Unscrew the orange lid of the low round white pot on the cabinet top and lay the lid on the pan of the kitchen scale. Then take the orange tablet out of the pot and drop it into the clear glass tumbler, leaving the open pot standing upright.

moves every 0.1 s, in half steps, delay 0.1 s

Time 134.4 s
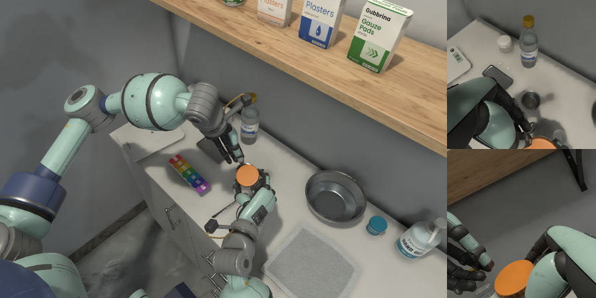C551 R512654350481534592587463531030t518515624i514574625m506546562r489544555e518697233 L507643358543583465519454413008t515464624i521442625m504441625r488440622e414617374

L502496486
Rt501535490i503467489 L502496486501502502500
Rt502526494i502475493m500500499r500500499 L502496486499504502500
Rt502521496i502481496 L502496486
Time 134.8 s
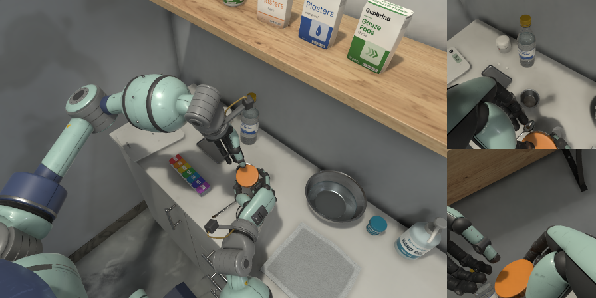C551 R512654350481534592587463531030t516515624i515574625m506546562r489544555e518697233 L508643356541584465517455412025t515473624i521433625m504433625r488432622e416616374

L500496487500502500500
Rt501521496m500500501r500500501 L500496487502504501500
L502494486
Rt501525495i503477494 L503496484499504502500
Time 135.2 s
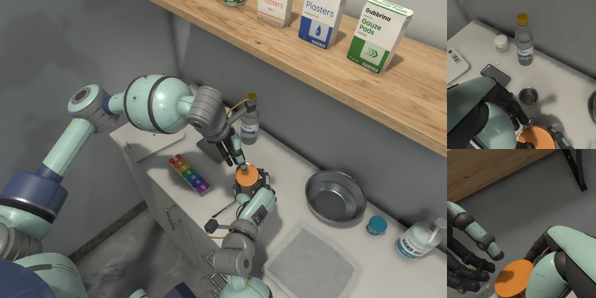C551 R512654350481534592587463531030t516515624i515575625m506546562r489544555e518697233 L508643354540584464515456412026t515473624i521433625m504433625r488432622e418616373

Rt501530493i503473492 L502496486499504502500
Rt502534491i504469490 L502498486
Rt503538489i505465488 L501500488502502501500
Rt503541487i505462486 L501504490
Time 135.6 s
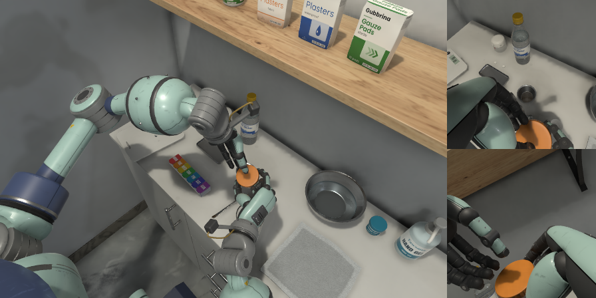C551 R512654350481534592587463531030t515515624i522574626m506546562r489544556e518697233 L509642351538585464514456411026t515473624i521433625m504433625r488432622e420616373

Rt505542486i499460484 L501508496500502500500
Rt511541486i493460482 L502510501500502500500
Rt513541486i499459483 L498508506
Rt511541487i504461485 L498506506
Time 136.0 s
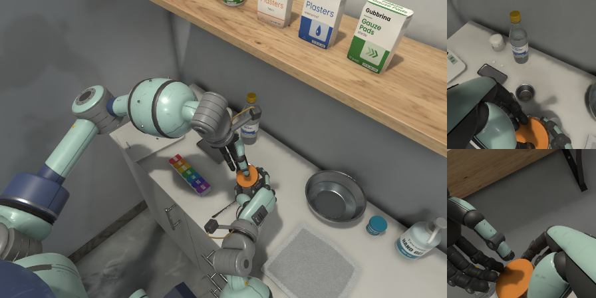C551 R512654350481534592587463531029t514516624i516574625m506546562r489544556e518697234 L510644351538585464513456411025t515473624i521433625m504433625r488432622e420617373

Rt506533491i503469490m500500499r500500499 L498508506
Rt503525495i503478495 L498508506
Rt500521496i503482496 L498508506
L497508503i500497501m499499501
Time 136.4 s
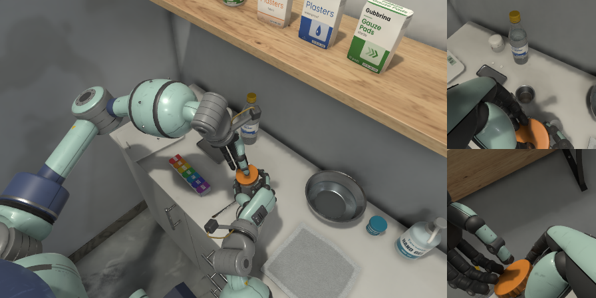C551 R512654350481534592587463531030t519515625i514574625m506546561r489544555e518697233 L510646353538585464513456411024t515473624i521435625m504433625r488432622e419617373

Ri503481496m500500501 L498508501
Rt500522496i503480496r500500501 Li500496501
Rt501527494i504476494 Li500496501
Rt501531493i504472492 L499500498
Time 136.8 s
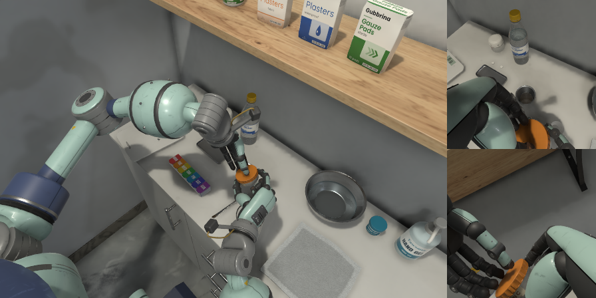C551 R512654350481534592587463531030t517515624i514575625m506546562r489544555e518697234 L510647354538585464513456411025t515473624i521434625m503432626r488432622e419618373

Rt502535491i505468490
Rt503540488i507463487 Li500496500
Rt503542485i507460484 L496496499t500504500i500493500m501497499r500496500
Rt503542486i507461485 L494490500t500508500i500488500m501493500r500493500
